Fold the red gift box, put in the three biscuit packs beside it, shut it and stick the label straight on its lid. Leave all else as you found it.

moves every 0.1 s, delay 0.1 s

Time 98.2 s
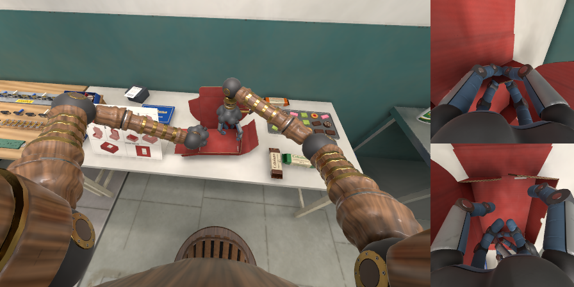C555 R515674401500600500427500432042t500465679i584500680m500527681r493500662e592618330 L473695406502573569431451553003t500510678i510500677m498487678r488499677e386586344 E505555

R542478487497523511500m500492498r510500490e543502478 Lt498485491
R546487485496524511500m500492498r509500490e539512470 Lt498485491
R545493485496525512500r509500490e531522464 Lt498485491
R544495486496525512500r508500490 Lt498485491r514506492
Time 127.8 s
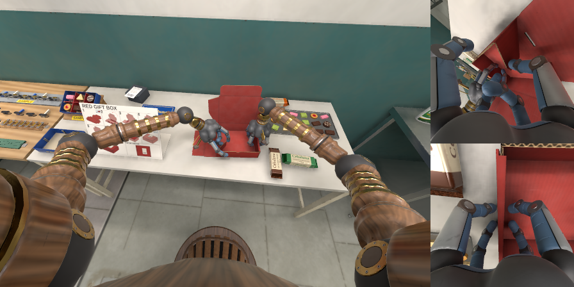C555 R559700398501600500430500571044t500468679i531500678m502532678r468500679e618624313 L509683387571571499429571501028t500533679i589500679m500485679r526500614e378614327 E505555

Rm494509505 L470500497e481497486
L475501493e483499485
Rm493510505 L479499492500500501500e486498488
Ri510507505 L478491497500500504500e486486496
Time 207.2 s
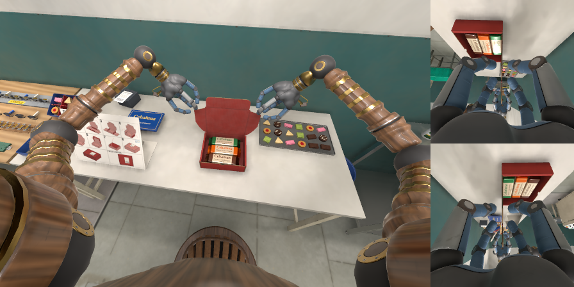C555 R555638398442582503436457436042t500470679i530500679m500531679r469500679e643597304 L468638407557582492449543575041t500530679i530500679m500469679r469500678e369600327 E505555

R488516500t500502499i497500499m500497499r503500499 L512516497t500498499i497500499m500502499r502500499
R489515499t500507497i490500495m500490496r510500496e494506504 L511514497501500500500t500494497i490500495m500509496r509500496
R491511498501502500500t500503500i497500500m500496500r504500500 L508511497501498500500t500497500i497500500m500504500r503500500
R495504496501510500500t500504499i494500498m500494498r506500498 L504505495500490500500t500497501m500502501r502500501e496505494
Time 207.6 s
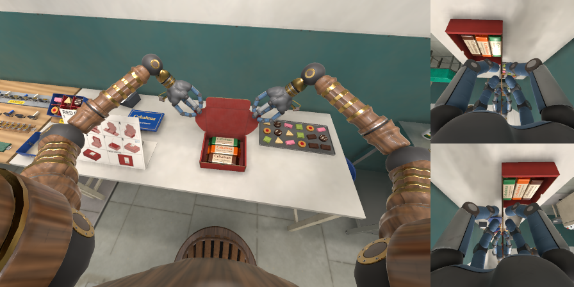C555 R550645398443582503436457436023t500478677i520500677m500521677r479500677e640601304 L473645406557582493449542575024t500522677i521500677m500478677r478500677e372604327 E505555

R498500494500519500500t500506497i490500495m500490495r510500495 L501501493500481501500i500500502m500501502r500500502
R499499491500527499500t500499501i502500501m500502501r498500501 L499499491501473501500t500497498i496500498m500504498r503500498
R496499489500532499500t500502499i497500499m500497499r503500499e503524477 L501499489501468501500t500499500i499500500m500501500r500500501e489520477
R495499488500533499500t500507497i493500497m499491496r508500497e497530479 L502498487500467500500t500498499i497500499m500502499r502500499e495522479
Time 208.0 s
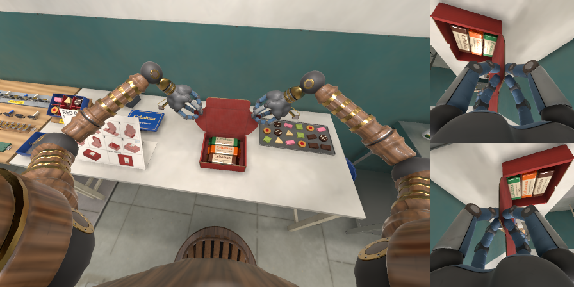C555 R549646397448582522418458460016t500481677i516500676m501517676r484500676e644604298 L473646404555583512427541554019t500520678i518500678m500481678r480500677e367608321 E505555

R493499488500533500500t500512493i485500491m498484491r515500491 L504498487500467500500t500494497i493500497m499507496r507500497e499520484
R491500489500534501500t500511494i488500493m497486492r512500493 L506499488499467499500t500490495i488500494m498511494r512500494
R490500489499535503500t500510495i492500496m497488494r507501496 L508499487499466497500t500491495i492500495m497510495r508500495
R489500489498535507500t500509496i493500497m497490495r506501497 L509500487497465494500t500493496i496500498m496507497r503500498
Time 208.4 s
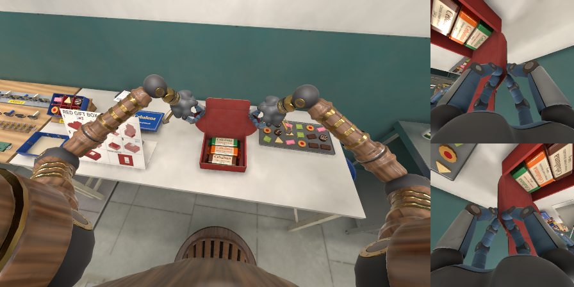C555 R547645393464582545410458506012t500483677i511500673m503514675r490499673e643615290 L475646400543582536410542512016t500519678i512500675m504484676r488500674e366617313 E505555

R487500490498535510500t500508496i494500497r505501497 L511500488496464491500t500494497i499500499m496505498r499500501
R485500492498535511500t500506497i495501498m497492496r504501498 L513500490496464489500
R484500494499535511500t500505498i498500499m497495497r502501499 L514500492496465489500
R485501497499535513500t500503499i499500500m497497498r500501500 L514500493496466487500t500495498
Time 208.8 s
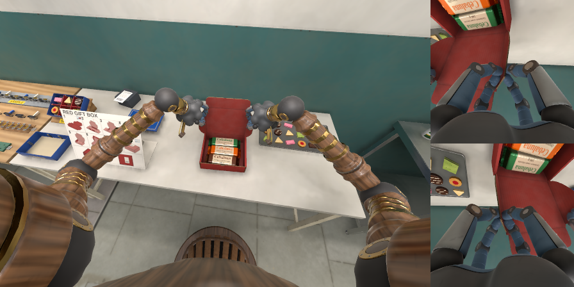C555 R542645390480579557432446550011t500484677i511500674m503514676r489499674e633629289 L479645397531580552424554463014t500518678i512500675m503484676r487501674e375630309 E505555

R485501498498534516500t500502499i501500500m498498498r499501500e461529505 L514500495495466485500t500496498i499500500m497503498r499499500e538529497
R486501499497531519500t500500499i502499500m498499499r497500501e468521505 L513500497493468482500t500497499i500500501r498500501e538526496
R486501500497529521500t500501500i502499501m497499500r497500502e469520502 L513501498493471481500m496502499e536525494
R487501502497523518500 L512501499494477483500t500498499i501500500r497500501e530519495
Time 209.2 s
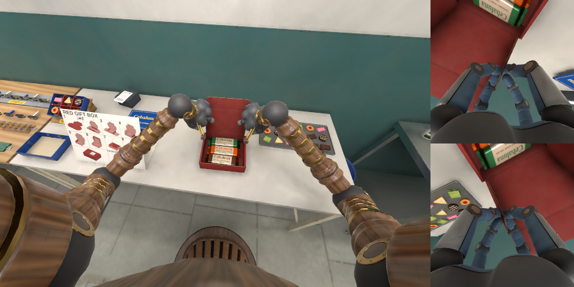C555 R537645390489578562479437575013t500483677i514501676m505516676r488500674e617641291 L484646395523578558466562430014t500518678i514500676m505484677r486500675e391643308 E505555

R489500503498517513500t500504499i495499499m495495498r502500500 L511500500495483487500m495501500r497500502
R490501503499513510500i495499498m495495498 L509500502496487490500t500499500i500501500m495500500r497500502
R491501503499510508500t500502499i497499498m495497498r501500500 L508500502497490492500i500501500
R493501502499507506500i498498499m495498499r497500502 L507500501498493494500
